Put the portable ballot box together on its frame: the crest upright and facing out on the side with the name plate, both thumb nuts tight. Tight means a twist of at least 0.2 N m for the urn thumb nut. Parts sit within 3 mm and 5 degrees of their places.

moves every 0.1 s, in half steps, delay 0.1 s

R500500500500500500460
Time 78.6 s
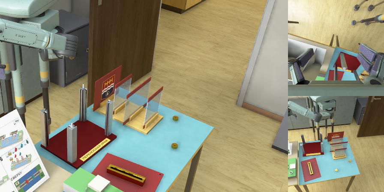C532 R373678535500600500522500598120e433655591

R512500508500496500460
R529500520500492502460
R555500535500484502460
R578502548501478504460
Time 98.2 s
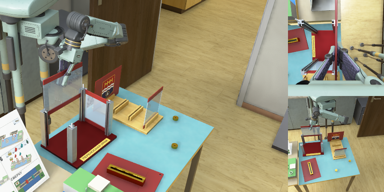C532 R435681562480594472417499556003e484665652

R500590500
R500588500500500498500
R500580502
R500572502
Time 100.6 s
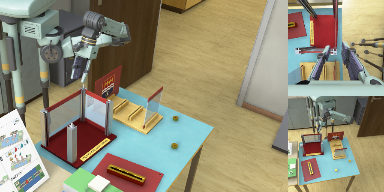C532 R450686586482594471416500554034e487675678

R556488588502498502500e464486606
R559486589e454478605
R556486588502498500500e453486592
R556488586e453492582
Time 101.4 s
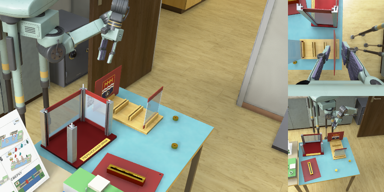C532 R473681622482594470415500552034e469672717

R506526507e493508514
R500518500
hold
hold
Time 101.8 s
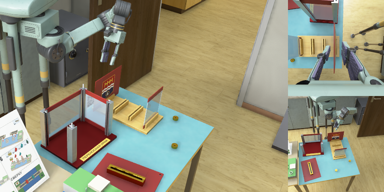C532 R476686627482594471414500551034e467673721

hold
R502518498
R502542498
R500568500
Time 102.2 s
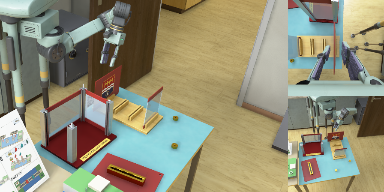C532 R476689626482594471414500551034e467673721

R500586500
R500594500
R500582500498500500466
R500558500
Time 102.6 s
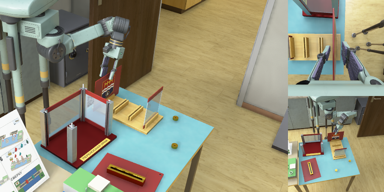C532 R476708626482594471414499551034e467684724

R500538502
R500518500
hold
hold
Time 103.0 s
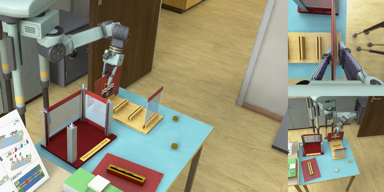C532 R476715626482594470414500551010e466690726

hold
hold
hold
R500476500
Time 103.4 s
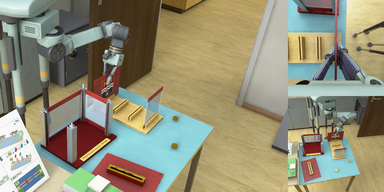C532 R476715626482594470414500551003e466690726

R500448500
R500420500
R500400500
R500390500e499430478
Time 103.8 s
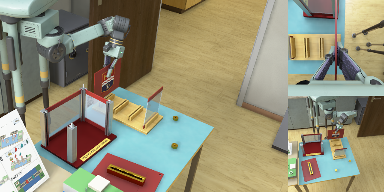C532 R476701626482594470414500551003e467684724

R500390500
R500390500
R500392498
R498406490
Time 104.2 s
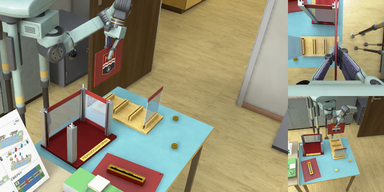C532 R476680626482594470414500551003e467669719

R497426476
R495456450
R493484424500502500500
R491498402e520466432
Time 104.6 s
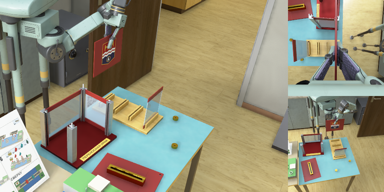C532 R475663618482594471414499552003e468658710

R490500392498502498500e523472421
R490500390e537494408
R490500390498502500500e537502400
R489502388e535510392
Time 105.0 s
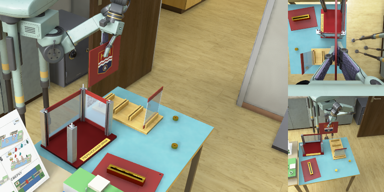C532 R473663595481594471415500553003e474653692

R487500388e524506394
R488502390496502501500
R490500390e504502397
R489500386e500510387
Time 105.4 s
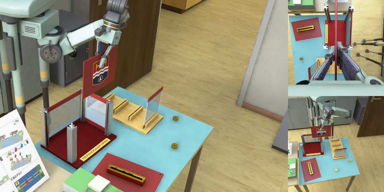C532 R471663571480593471416499555003e479653668

R490502390498502498500e491506393
R489502394
R491506406
R496520435
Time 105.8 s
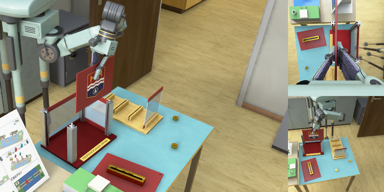C532 R468663547479593471417499556003e477654644

R499530467496500501500
R501528487
R502518498
hold
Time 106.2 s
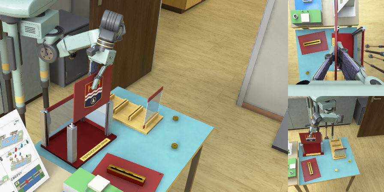C532 R468668540479593469417500556003e476656637

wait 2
R500502500
R500508500
R500510500
R502510502
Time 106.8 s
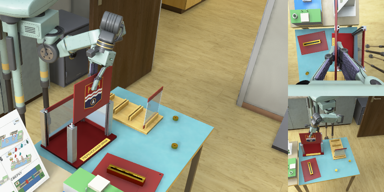C532 R468670540479593469417500556003e477657638

R503508503
R503506503
R500506502
R500508500
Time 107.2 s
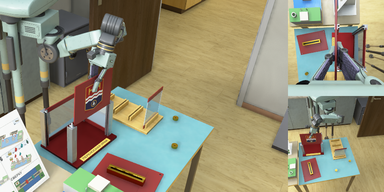C532 R468672541479593469417500556003e478658639

hold
hold
hold
R498514498502500498500
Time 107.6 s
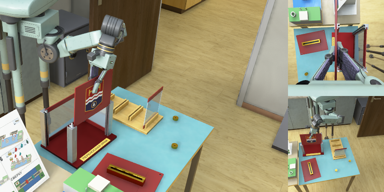C532 R469673541479593469417500556003e478658639

R498532498503500497500
R497546497
R499558496502500500500
R500574500
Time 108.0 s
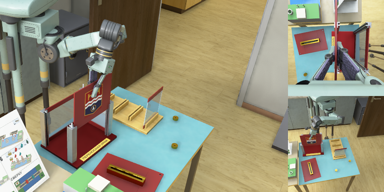C532 R468679540480593471417500556003e480661640

R500586500
R500590500
R500590500
R500582500
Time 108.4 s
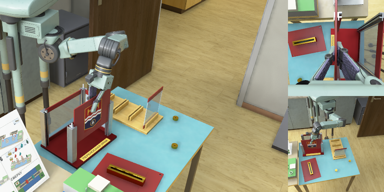C532 R468695540481594471417500556003e484669643

R500572502
R500552502
R500530500500500500510
R500512500
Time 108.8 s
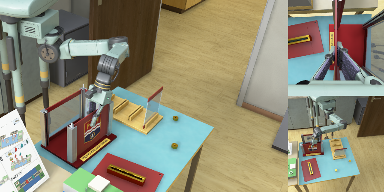C532 R468713540480594471417500556003e487677645

hold
hold
hold
hold
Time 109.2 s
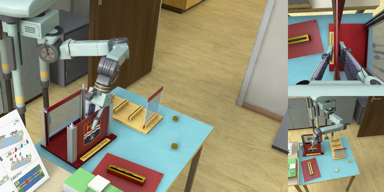C532 R468715540480594471417500556016e487678646

R500480500500500500518
R500456500
R498430500
R500414500
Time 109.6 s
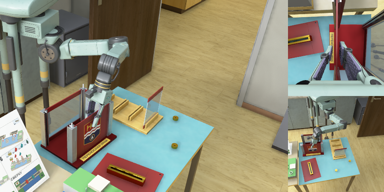C532 R468712540480594471417500556020e487676645

R505418503
R512432510
R535454527
R559468546500498500500
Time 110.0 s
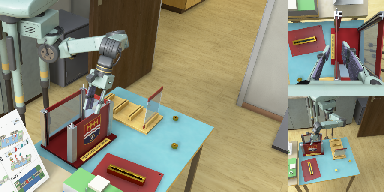C532 R469695541480594471417500556034e484667643

R574480557
R577486563502498500500
R580488564502498500500
R580488564
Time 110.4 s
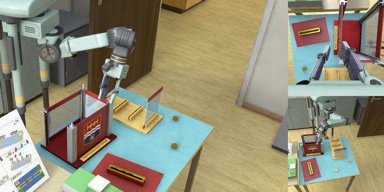C532 R484688553481594471416500555034e485667653

R580488564500498500500
R580488564
R580488564502498498500
R579488562502498498500
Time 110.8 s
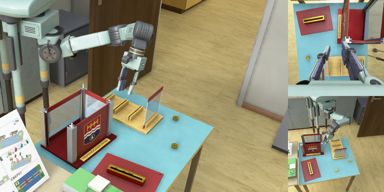C532 R502685567481594471416500554034e486667662

R582488564
R580488564500498500500
R575490561
R572492556502498500500
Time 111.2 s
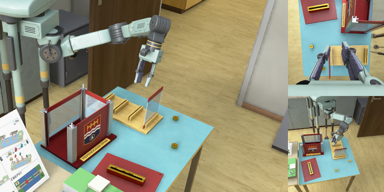C532 R519682582482594470415500553034e486667666

R557502545
R537514529502498498500
R520524514
R505526503
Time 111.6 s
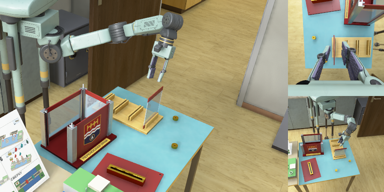C532 R532682592482594471414500552034e486667667

R500516498
R500504500
hold
hold
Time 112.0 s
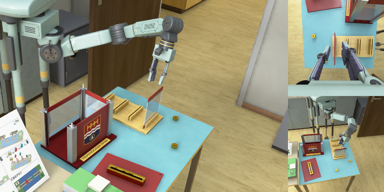C532 R532686593483594471414500552034e486669668

R500522500
R500546500
R502574500
R502596500
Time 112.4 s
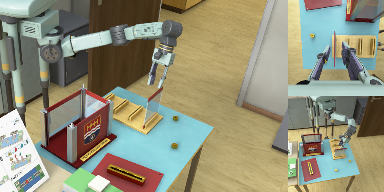C532 R532693593483594471414500551034e487671671

R500600500
R500590500498500500466
R500568500
R500540502
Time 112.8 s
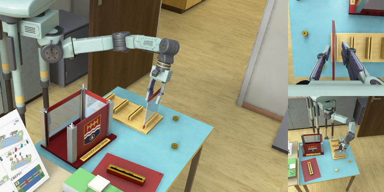C532 R532714593483594470414500552031e489683677

R500518500
hold
hold
hold
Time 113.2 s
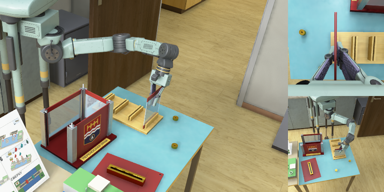C532 R533717593483594470414500552004e489686679

hold
hold
R498476500
R498450500
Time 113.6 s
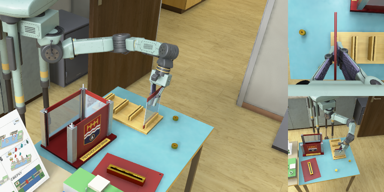C532 R533717593482594470414500552003e489686679

R500422500
R500402500
R500392500
R500388500
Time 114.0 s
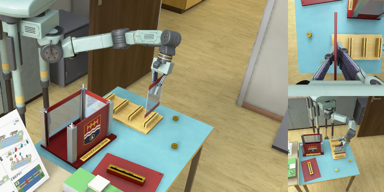C532 R532702593482594470414500551003e488678675

R500392500
R498394498
R493404495502498500500
R485420489502492500500
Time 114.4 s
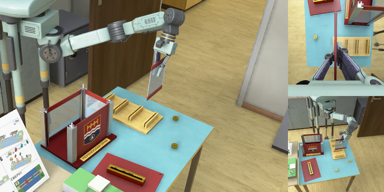C532 R532675593482594470414500551003e485664664

R466450477500484500500
R447480463500476500500
R430494452498468500500
R414498443498462500500
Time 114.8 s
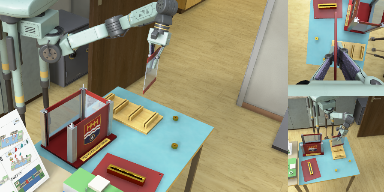C532 R525666588486594469409500541003e481657662

R409500442498460500500
R411500442498460502500
R409500440497460503500e497496495
R409500440498460500500e503508477
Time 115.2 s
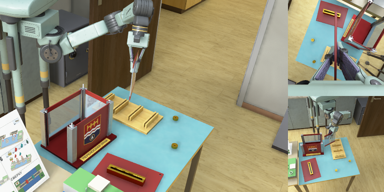C532 R504666573497594466400500509003e480654668

R411500442498460500500e502504463
R411500440498460500500e499500451
R411500440498460500500e492492444
R409500440498460502500e488490435
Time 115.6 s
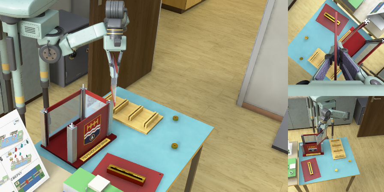C532 R487666561507593465402501482003e480655660

R412498444498462500500e481486431
R409498442498460500500e476488419
R411498442498460500500e466480419
R411500442498460500500e458482413
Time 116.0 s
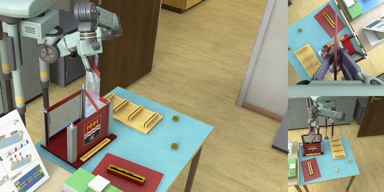C532 R464666546518593468414500450003e476652644

R412500444498460498500e451488408
R411500442498460498500e439482409
R418500446500464500500
R426502453498468500500
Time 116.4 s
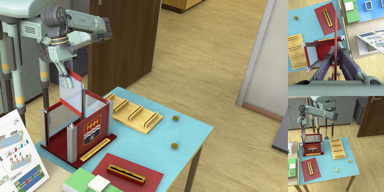C532 R445666533528593475433500426003e465648625

R452516470498478500500e465502454
R479528486498490500500
R495528495
R498516498500500500500
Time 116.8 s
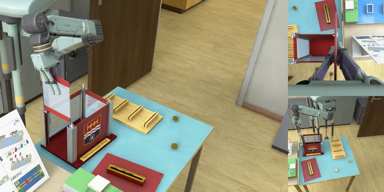C532 R436670527531592478444500417003e457647614

hold
hold
hold
R500500502
R500504502
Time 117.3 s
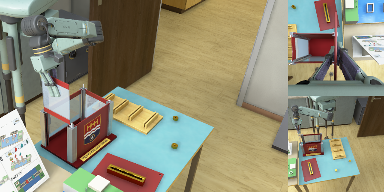C532 R436672527531593479444500417003e457648614

R500508500502498500500
R500510500
R498510502
R497506503
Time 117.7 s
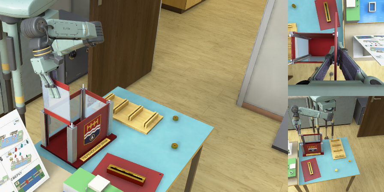C532 R436673527532593480444501417003e457649614

R497506503
R498508500
R500506500
hold
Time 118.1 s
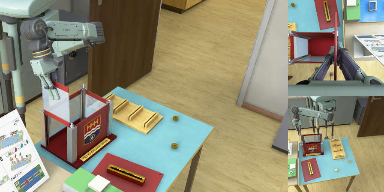C532 R435675528532593480444501417003e458649614

hold
R502514500500500502500
R503532497503500503500
R505546497503500503500
